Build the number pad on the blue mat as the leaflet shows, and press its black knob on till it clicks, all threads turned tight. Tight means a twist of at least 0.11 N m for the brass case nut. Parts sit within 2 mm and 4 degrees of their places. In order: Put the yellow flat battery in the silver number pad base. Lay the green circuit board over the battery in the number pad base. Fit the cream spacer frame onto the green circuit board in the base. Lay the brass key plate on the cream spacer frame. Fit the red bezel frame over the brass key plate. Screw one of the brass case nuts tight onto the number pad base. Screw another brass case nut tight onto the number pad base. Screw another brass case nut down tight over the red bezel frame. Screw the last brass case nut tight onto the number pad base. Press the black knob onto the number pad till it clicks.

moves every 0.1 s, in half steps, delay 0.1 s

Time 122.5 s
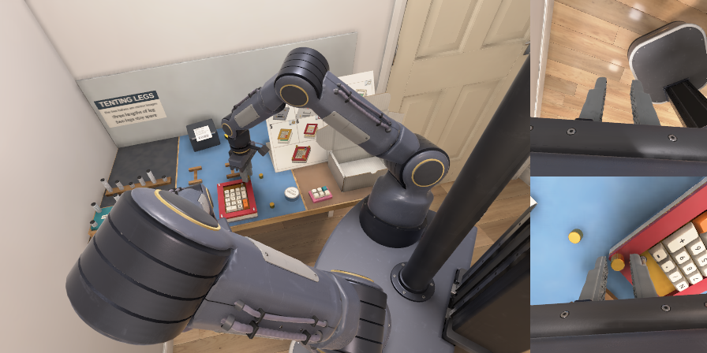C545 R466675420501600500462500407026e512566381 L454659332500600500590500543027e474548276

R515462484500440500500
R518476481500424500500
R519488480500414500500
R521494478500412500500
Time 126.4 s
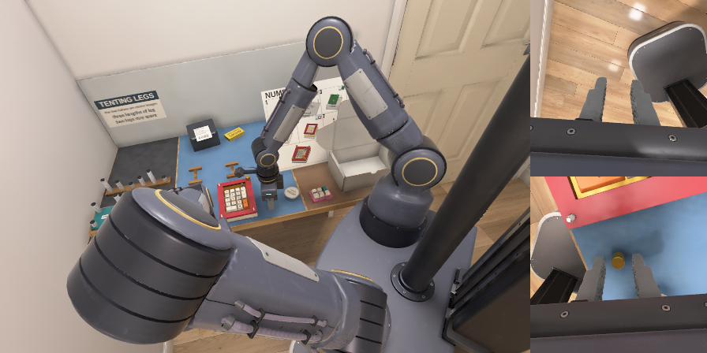C545 R487682395500600500499500600031e530558404 L454659332500600500590500543027e474549276

hold
hold
R501498501500500500477
hold
hold
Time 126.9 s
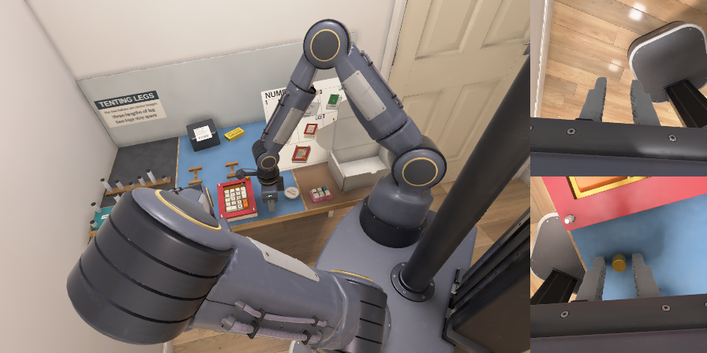C545 R487684394500600500499500600031e528559404 L454658332500600500590500543027e474548276

hold
hold
hold
hold
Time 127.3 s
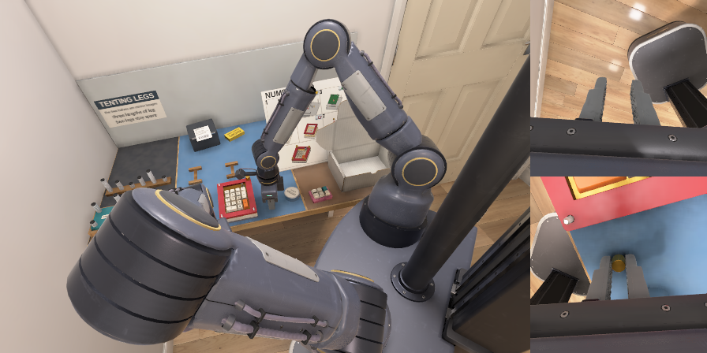C545 R487684394500600500499500600015e528559404 L454658332500600500590500543027e474548276

hold
R503472500
R501442499500498500500
R496420496500486500500
R489420494500470500500
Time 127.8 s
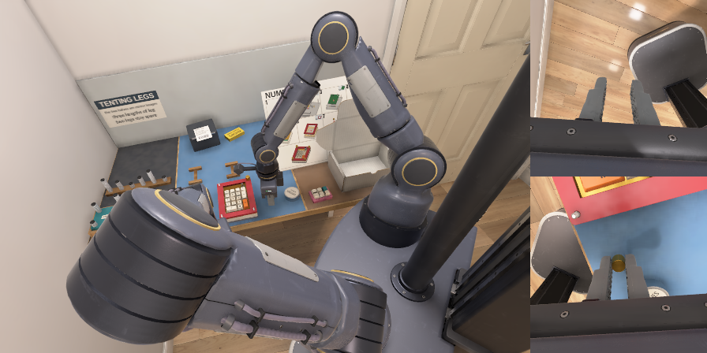C545 R487677394500600500498500600015e532556404 L454658332500600500590500543027e474548276

R478442493500448500500
R469466490500430500500
R467490487500420500500
R467496487499418501500
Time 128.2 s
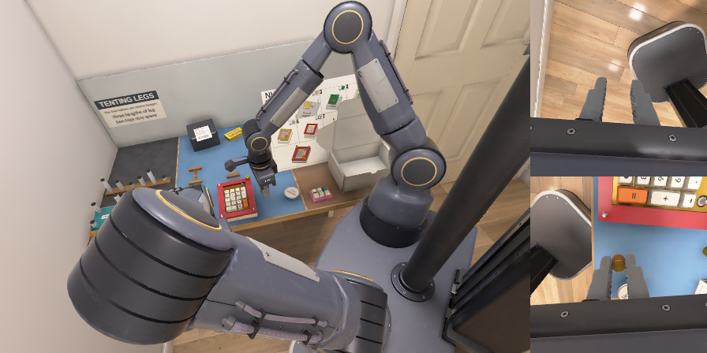C545 R482667393500600500459500591015e538553406 L454658332500600500590500543027e474549276

R467500487500418500500
R467500487500418500500
R465500489501418501500
R465500489500418503500
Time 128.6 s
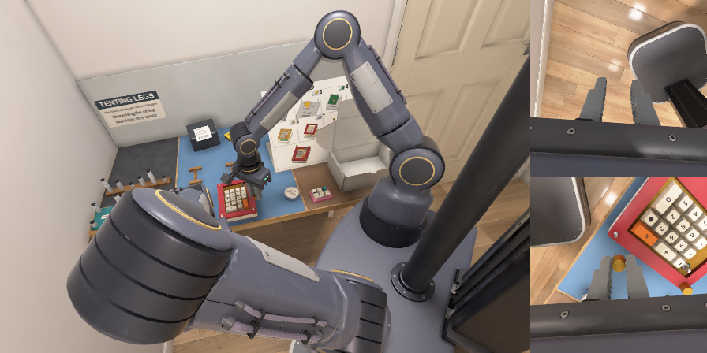C545 R475667390500600500416500554015e533559409 L454658332500600500590500543027e474548276

R467500487499418501500
R467500487500420500500
R465500489500418500500
R467500487500418500500
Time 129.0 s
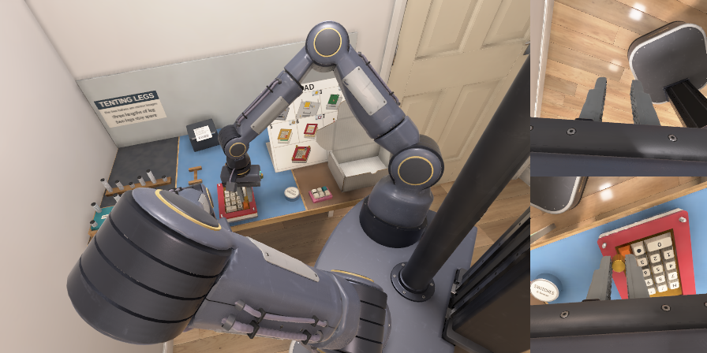C545 R467667388500600500400500498015e529565412 L454658332500600500590500543027e474548276

R467500487500418500500
R467498487501418501500
R467498487500418503500
R465500489499418501500
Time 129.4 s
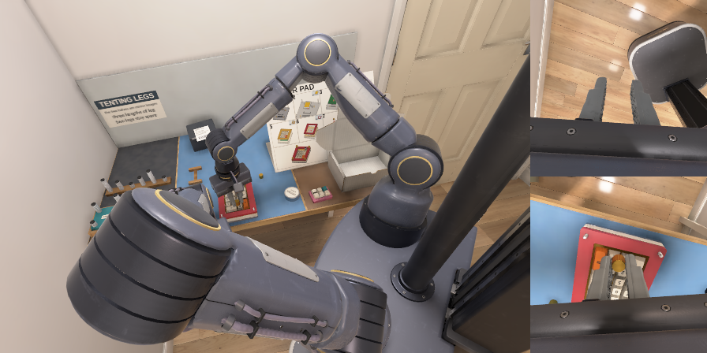C545 R460667385500600500418500443015e524571414 L454658332500600500590500543027e474548276

R466500490500420500500
R467500487500416500500
R467498487501418501500
R468500489501424501500
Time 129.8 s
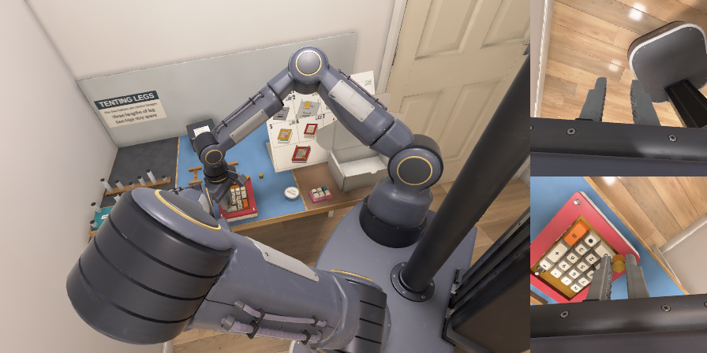C545 R452667383500600500462500407015e519578414 L454658332500600500590500543027e474548276

R474500489500436500500
R482500492500452500500
R490498495499472501500
Re497512506
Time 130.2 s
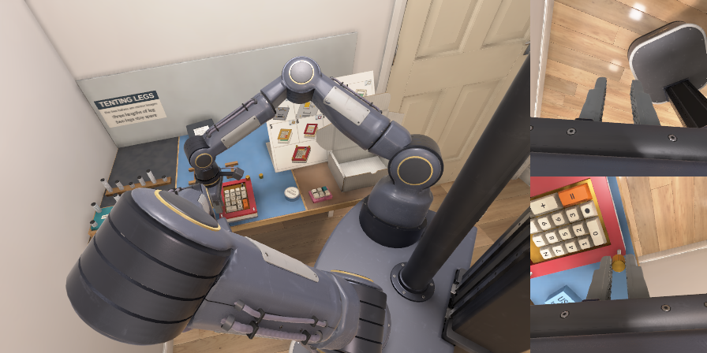C545 R447667381500600500503500400015e514583413 L454659332500600500590500543027e474548276

hold
hold
hold
R503512500
R503524500
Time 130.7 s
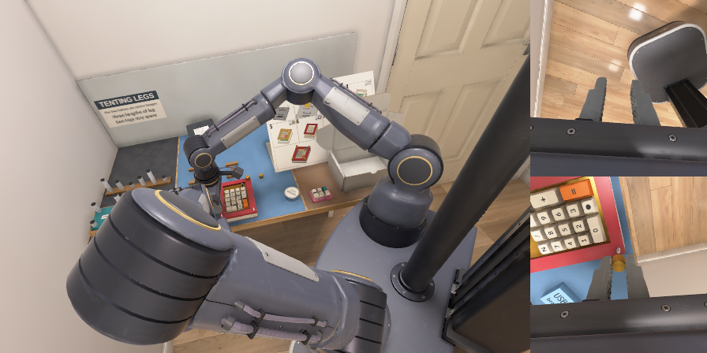C545 R447667381500600500505500400015e514584414 L454658332500600500590500543027e474548276

R503528500
R503518500
R503512500
R503510500
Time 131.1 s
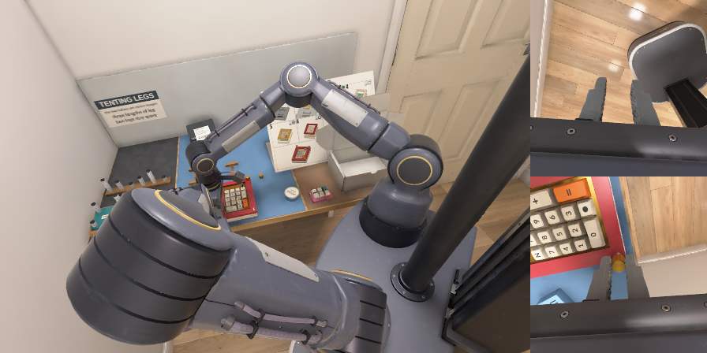C545 R447672381500600500505500400015e513587414 L454659332500600500590500543027e474548276

R501510499
R501510499
R503506500
hold
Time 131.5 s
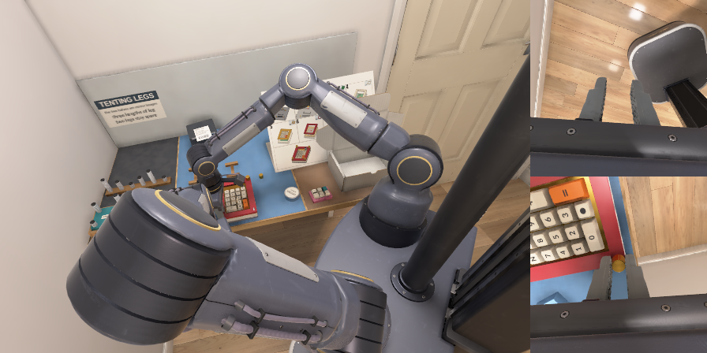C545 R447674381500600500505500400015e513588414 L454658332500600500590500543027e474548276

R503500500
hold
R503500500501508499500
R503500500501548499500
R503500500500594500500
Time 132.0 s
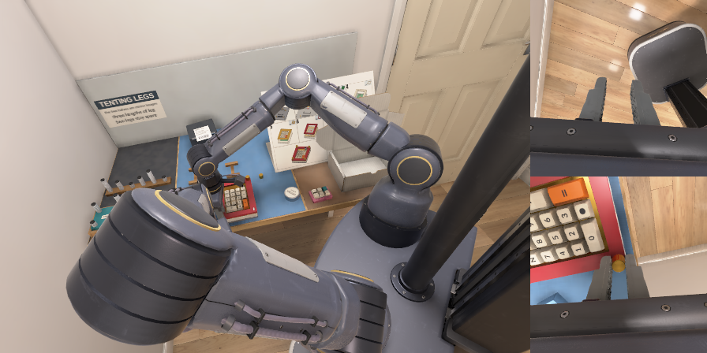C545 R447675381500600500503500400015e512588413 L454659332500600500590500543027e474548276

R501500499500620500500
R501500499500624500500
R501500499500624500500e497484481
R501500499500624500500
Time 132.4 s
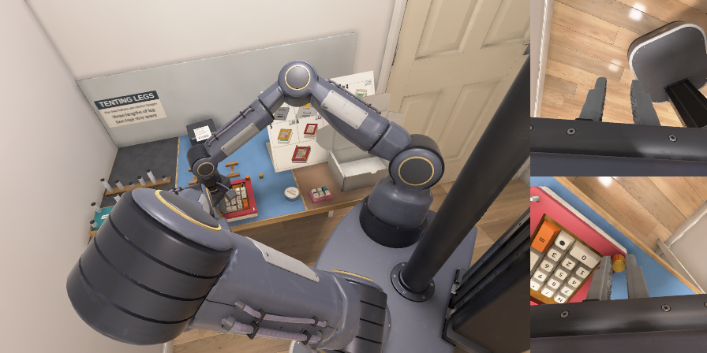C545 R447675381500600499434500425015e512584410 L454658332500600500590500543027e474548276

R501500499500624500500
R503500500500624500500
R503500500500622500500
R501500501501624499500
